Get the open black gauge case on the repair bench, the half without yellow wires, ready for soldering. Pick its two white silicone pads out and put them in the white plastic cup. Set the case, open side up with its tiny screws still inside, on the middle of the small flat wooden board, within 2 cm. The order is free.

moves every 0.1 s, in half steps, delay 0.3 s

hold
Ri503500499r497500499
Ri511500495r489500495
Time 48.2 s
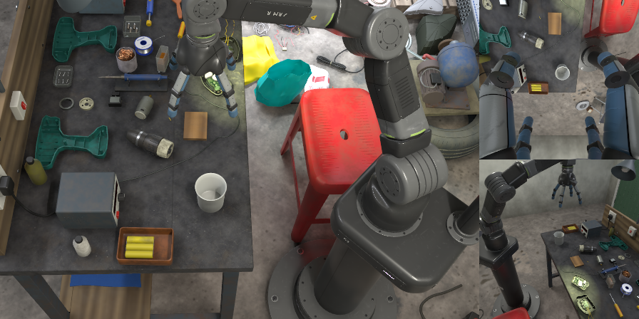C559 R492728431500600500573500432150t500414647i586500647m500586647r414500647e576699446

Ri517500491r483500491
Ri521500487r479500487
Ri517500489r483500489
Ri512500492r488500492
Ri508500494r492500494
hold
Rt500501500
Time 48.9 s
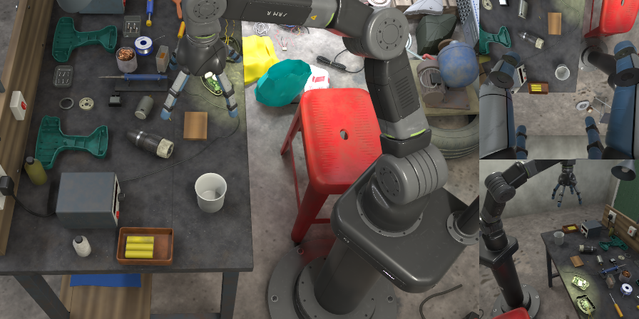C559 R492728431500600500573500432150t500414647i609500634m500586647r391500634e576699446

R500504506t500506500m500494500
R501512516t500511500m500489500
R505526539t500512500m500489500
R508542561t500509500m500490500
R509558583t500507500m500489500
R510570598500502500500t500505500m500489500
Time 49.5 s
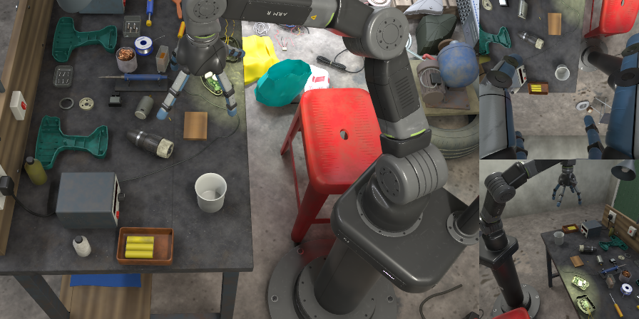C559 R492729433500600500573500432139t500423647i615500629m500577647r385500629e577700447

R509578609t500505500m500489500
R511580613t500506500m500489500
R511580614t500507500m500489500
R512580612t500508500m500489500
R512580612t500508500m500489500
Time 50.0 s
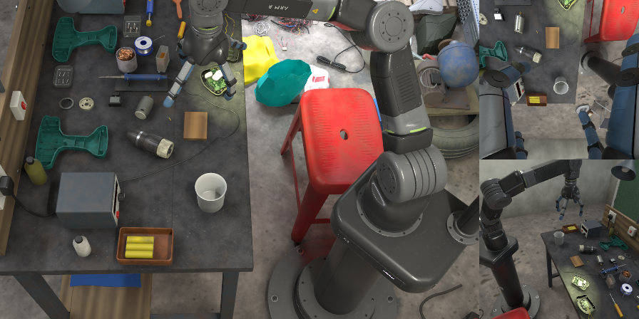C559 R494743452500600500573500431113t500433647i615500629m500562647r385500629e582705458

R512580612t500508500m500488500
R511580613500502500500t500508500m500488500
R511580614t500507500m500487500
R511582613t500510500m500487500
R512584610503502501500t500512500m500489500e499544528
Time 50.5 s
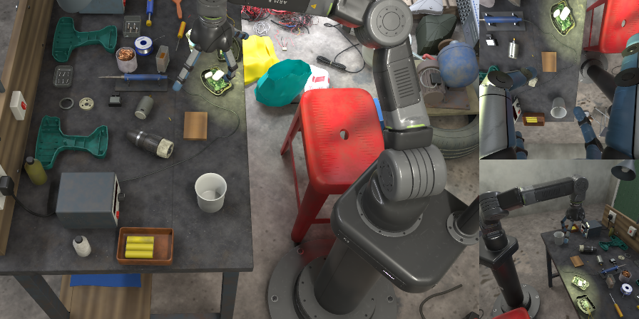C559 R496761477500600500573500431084t500445647i615500629m500545647r385500629e586714467

R512592604t500513499m500494499e496546527
R512598597t500513499m500496499e494550525
R509604583t500504499m500497499e492556526
R506606568t500508497i498500501m500484494r502500501e491556524
R504600549t500502500i500500499m500499500r500500499e494550519
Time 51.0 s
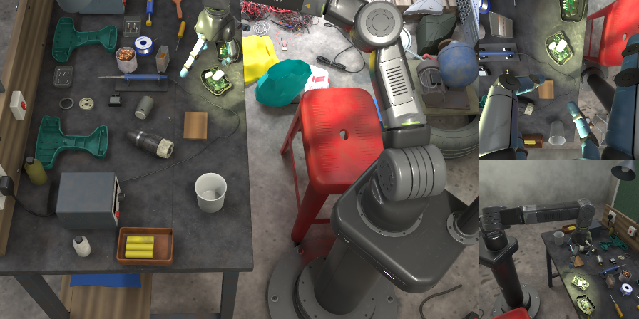C559 R498780501500600500572500430052t500462647i615500629m500530647r385500629e585725474

R502588531t500502501i501500499r499500499
R503566516500502500500t500501502
R500544506i501500500m500502501r499500500
R501524502t500510496i496500503m500485494r504500503
R500512500t500502500i499500501m500501500r501500501
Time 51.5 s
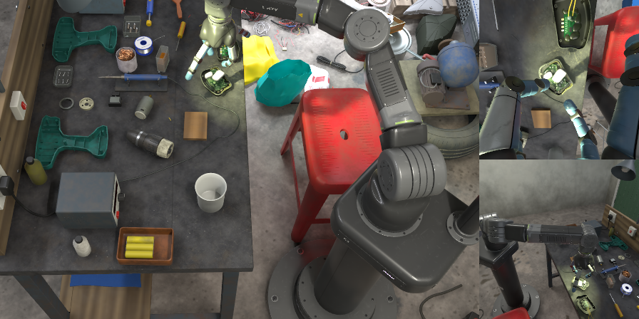C559 R499801514500600500572500430042t500468646i615500629m500526646r385500629e583736478

Ri500500499m500504501r500500499
R500502500
hold
Ri504500496r496500496
Ri504500496r496500496
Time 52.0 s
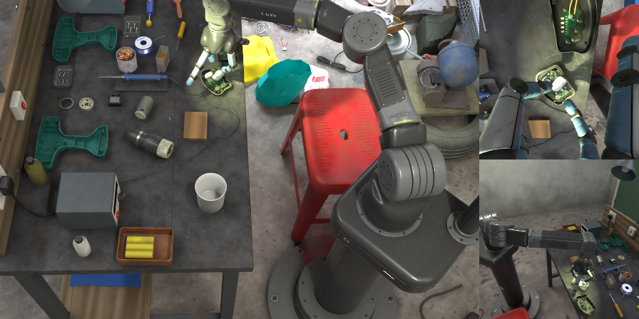C559 R500806514500600500571500430038t500472646i612500632m500526646r388500632e584737479

Rt500501500i504500497r496500497
R501508502m500499500
R501518502500502500500t500508497i502500498m500489496r498500498
R501536504500506500500t500502500i502500498m500498500r498500498
R501548504500508500500t500505498i499500500m500493498r501500500
R501548504500508500500t500511495i495500504m500485493r505500504
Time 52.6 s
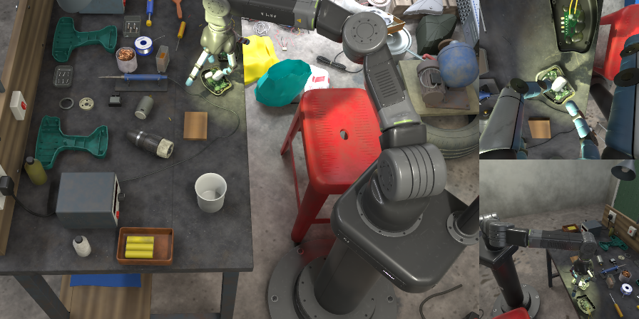C559 R499807515500600500571500430036t500474646i613500630m500526646r387500630e583738479

R501536502500506500500t500501500i501500500m500498500r499500500
R500522500t500504499i498500502m500493498r502500502
Rt500492504i503500497m500511505r497500497
R500510500502502499500m500513506
Rm500516507
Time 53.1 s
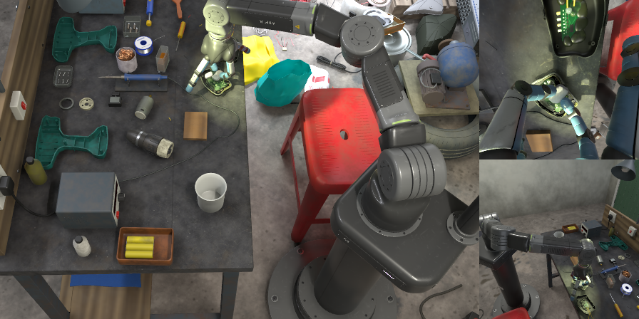C559 R500815515500600500567500426017t500481644i612500631m500514641r388500631e583741480

Ri502500499m500517508r498500499
Rm500519508
Rm499520509
Rm500505502
Rm500503501
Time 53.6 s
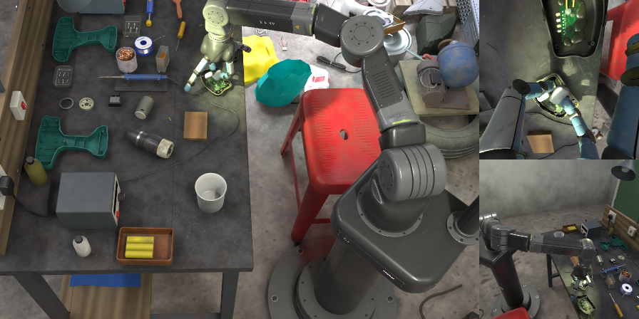C559 R500816515501600500567500425034t500475647i615500628m500525647r385500628e583742480

Rt500505500m500495500
R500506500m500494500
Rt500505500
Rt500505500m500494500
Rt500505500m500495500
Rt500505500m500495500
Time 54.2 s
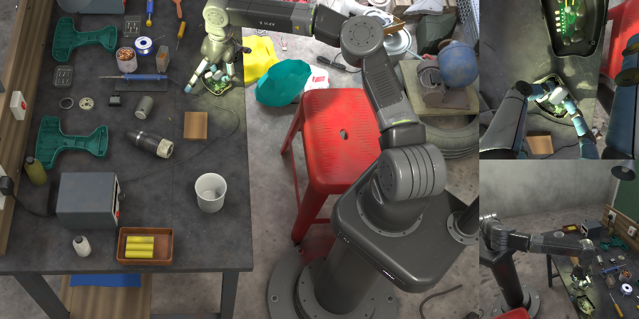C559 R500816515501600500567500425026t500480646i615500629m500522647r385500629e583742480

Rt500501499m500497499
Rt500504497i498500502m500492496r502500502
Rt500506496i493500506m500490495r506500505
Ri492500506m500491496r508500506
Ri492500506r507500506
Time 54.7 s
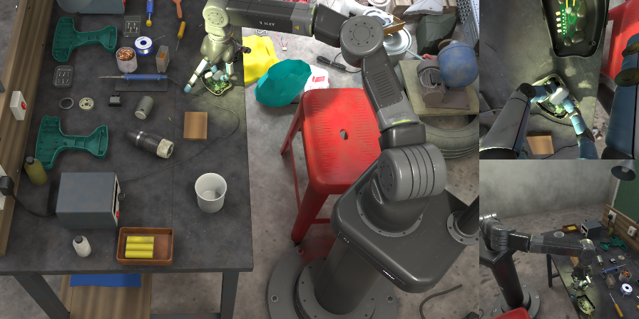C559 R499816515500600500567500425020t500483646i614500629m500519646r386500629e583742480

Ri494500505r506500505
R502498499i493500504r507500505
R502486499i493500504r506500504
R501462496i493500504
R499432490i493500504r504500502
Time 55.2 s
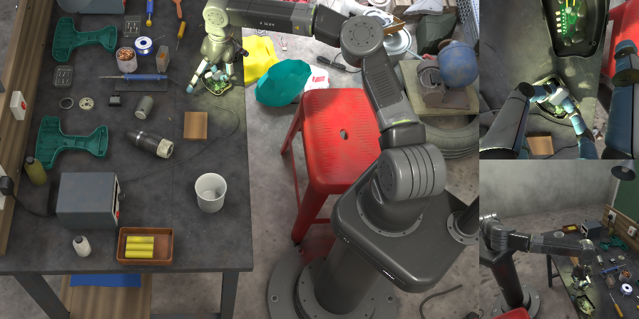C559 R499816515500600500567500425019t500483646i604500638m500518646r396500638e583742480

R497410473i493500504r504500503e508450487
R498398450i494500503r505500503e513438483
R497408423e521436480
R498428399i497500501r499500499e525442481
R496456381498500501500r500500499e523450482
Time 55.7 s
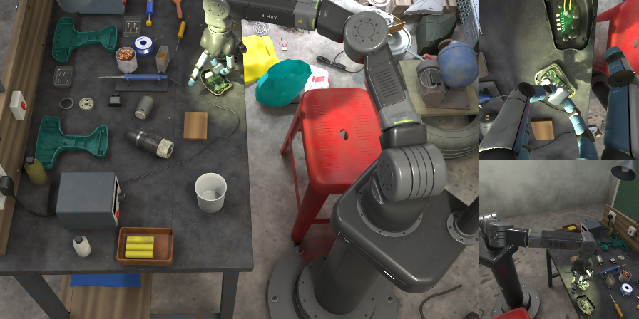C559 R499802511500600501567500426019t500483646i593500644m500518646r402500642e585734478

R495476373
R496490368r503500501
R495496367r505500502
R495498367
R496498368
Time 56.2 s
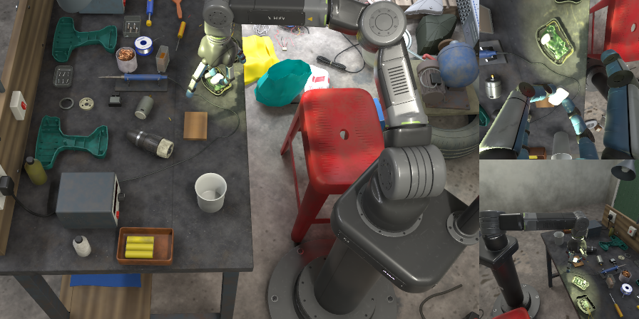C559 R499792486500600501567501425019t500483646i590500645m500518646r405500643e590723474

R496498368
R495498367
R495498367
R493498367
R495498367
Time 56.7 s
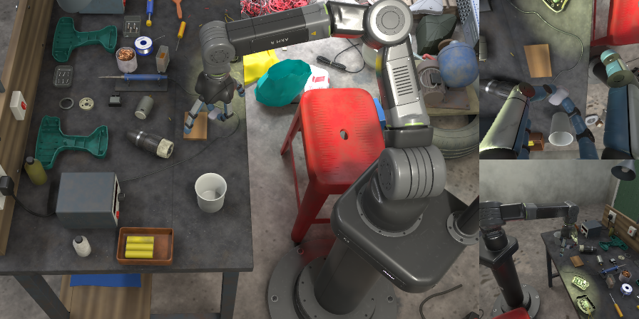C559 R498791457500600500567500425019t500483646i590500645m500518646r409500644e588716470

R495498367
R495504373
R497516385
R497532410
R498544439
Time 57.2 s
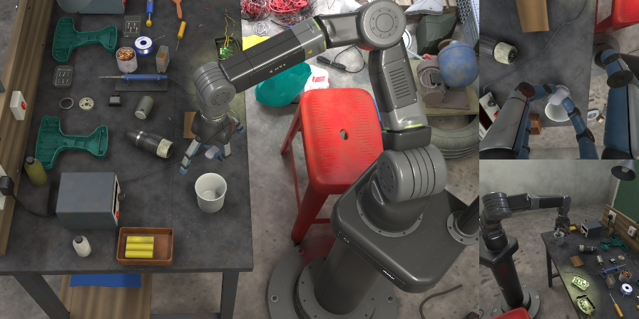C559 R497791428500600500567500425019t500483646i590500645m500518646r409500644e580712463

R497544467
R499534485
R501520496
R500510500
hold
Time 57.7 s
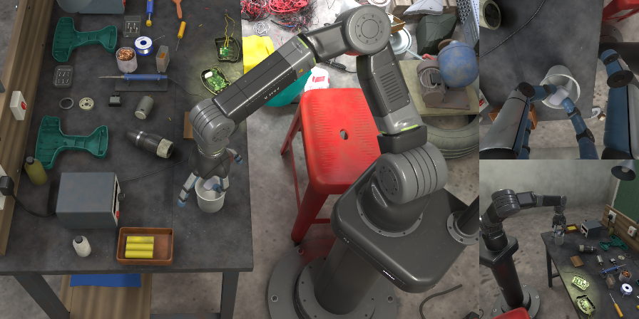C559 R497799414500600500567500426019t500483646i590500645m500518646r409500644e573712460

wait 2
Rt500504498m501494497r501500501
R500502500t500501499m500498499r501500500
Rt500499500m500501500r500500499
Rt500499500m500501500r499500500
Rt500498500m500502500r499500500
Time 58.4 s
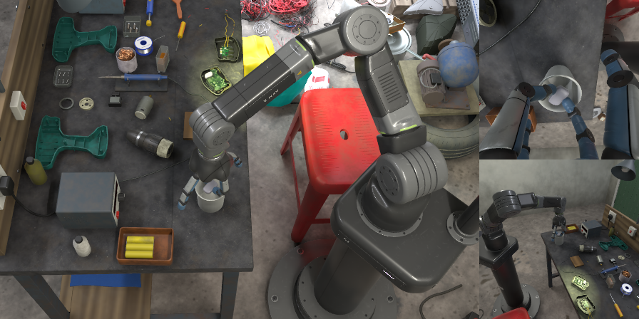C559 R497800414500600500567500426019t500483646i590500645m500518646r409500645e572713460

hold
hold
Rt500499500i510500495m500501500r491500495
Rt500498500i517500491r486500492
Ri516500490m500501500r486500492
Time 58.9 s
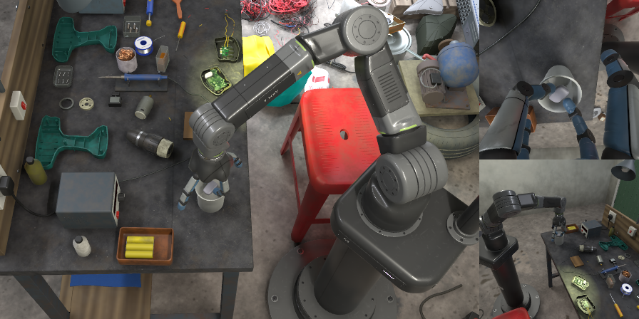C559 R497800414500600500567500426024t500480646i590500645m500521646r409500644e572713460

R501492502t500495500i513500491m500504500r488500492
R501480502i505500496r490500492
R499462517i505500496r492500493
R498448537500502500500r494500495
R496450571500504500500i504500497r497500498
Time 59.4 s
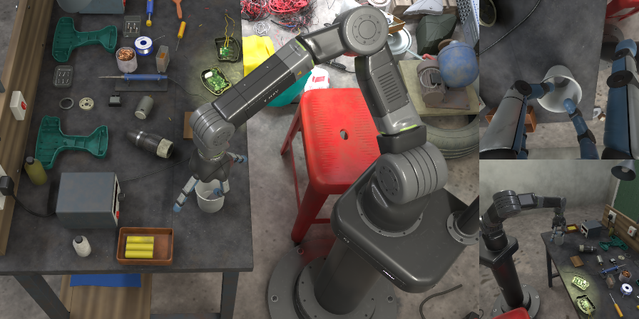C559 R497800414500600500567500426030t500477646i607500636m500523646r393500635e573712460

R497468602i504500497
R496488626i504500496
R495498635500502500500i503500497
R495502635500504500500i503500497
R495502637i503500498
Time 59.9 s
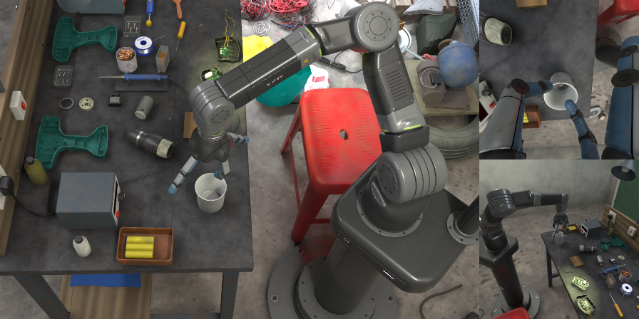C559 R496791427500600500565500424034t500475646i612500632m500525646r385500629e580712463

R495502637502504499500
R495502637i503500497
R495502637502502499500
R495502637500502500500
R495502637500504500500
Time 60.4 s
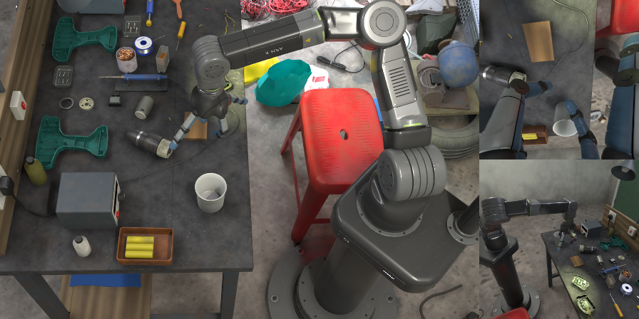C559 R495791457500600500564500423034t500475646i613500631m500525646r386500630e585718469

R495502635
R495506635502504499500
R495510635
R494526627
R495542611503502501500
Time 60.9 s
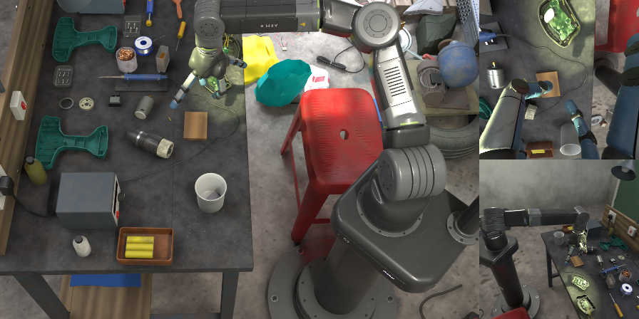C559 R494791487500600499562499422034t500475646i615500629m500525646r386500630e583726474

R497558585503504501500
R498562556
R498554530
R498538513500502500500
R499522504
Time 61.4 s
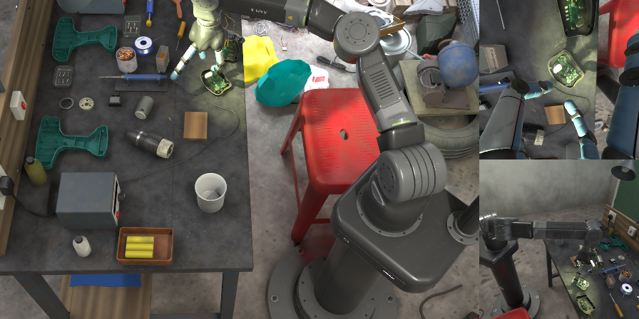C559 R493799512500600500560500420035t500475646i615500629m500525646r386500630e576737476

R500510500
hold
R500502500
hold
hold
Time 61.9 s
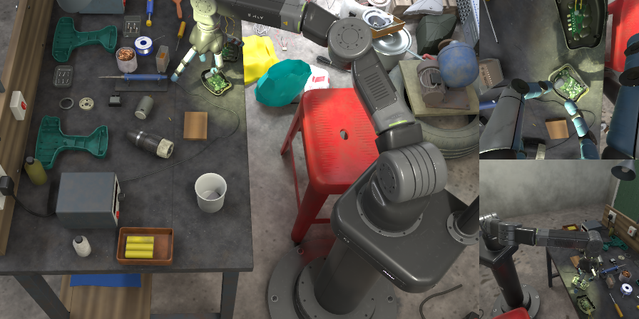C559 R492806514500600500559500420035t500475646i615500629m500525646r386500630e575740476

R500512500t500502500m500497500
R500524500m500496499
R503542501500498500500t500511495i496500504m500482492r503500503e501510504
R503548501t500502501i501500500m500499501r500500499
R503544501500496500500t500506497i498500502m500490496r501500501
R500530500t500496503i501500499m500508504r498500498
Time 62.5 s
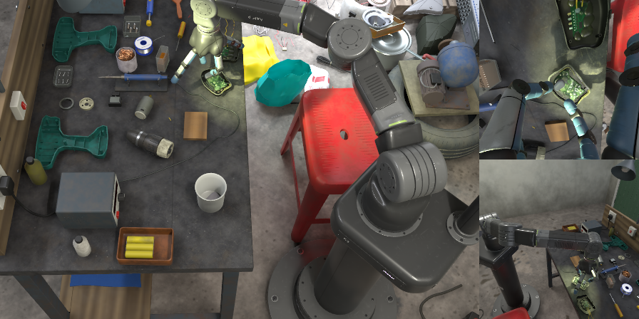C559 R492810515500600500560500420025t500478645i614500629m500519645r386500630e575741477

R500516500
Ri502500498
Rr498500498
hold
Ri503500497
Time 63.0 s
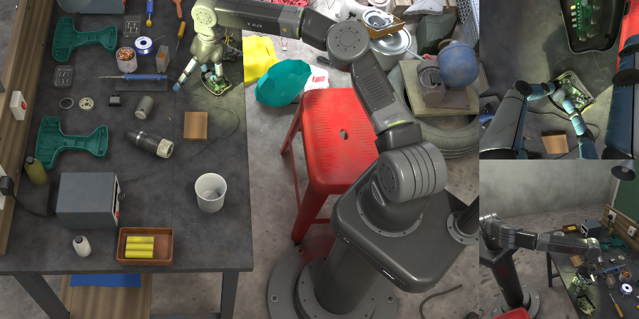C559 R492816515500600500561500421026t500479646i613500631m500520646r388500631e575743477

Rm500503501
hold
Rt500502500i502500498m500500501r498500498
R500502500t500504501m500497501
R500504500t500505500
Rt500505500m500495500
Rt500506500m500495500
Rt500505500m500495500
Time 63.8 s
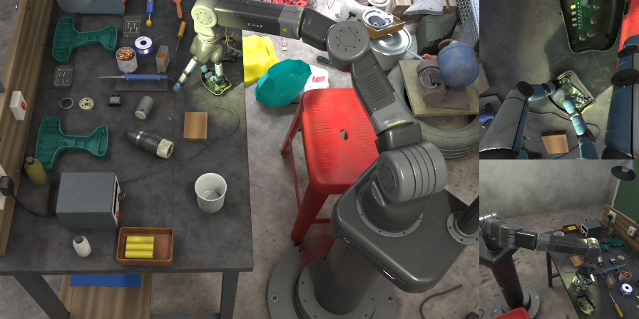C559 R492816514500600500561500421021t500482647i612500631m500519647r388500631e575743477

Rt500505500m500496501
Rt500503498m500498499r498500498
Rt500506496i500500499m500493496r500500499
Rt500507496i496500503m500491495r504500503
Ri494500505r506500505
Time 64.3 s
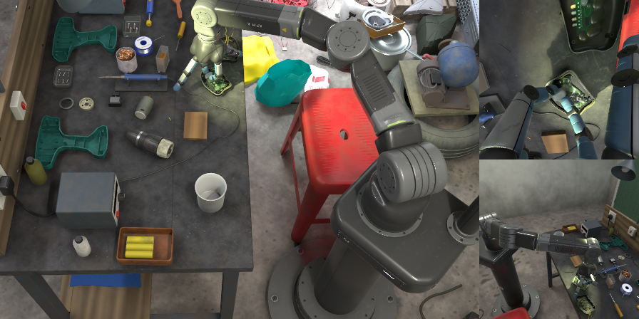C559 R492816514500600500561500421013t500487648i612500632m500515647r388500632e575743477

Ri494500504r505500504
Ri496500503r504500502
R499502503r503500502
R500492500i495500503
R500476500i498500501r505500503
R500448494
